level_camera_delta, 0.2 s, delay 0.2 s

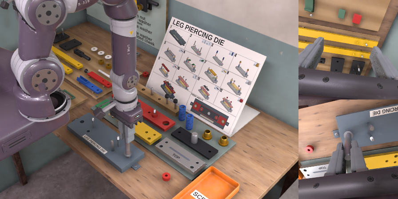R -72 829 892, -1 100 0, -70 0 71, 15. L -519 771 1507, 0 100 0, -71 0 71, 94. Base. Camera 934, 0 61 79, 100 0 0

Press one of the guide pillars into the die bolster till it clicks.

R499515501500500500485 L500500500500500500500 B500500500
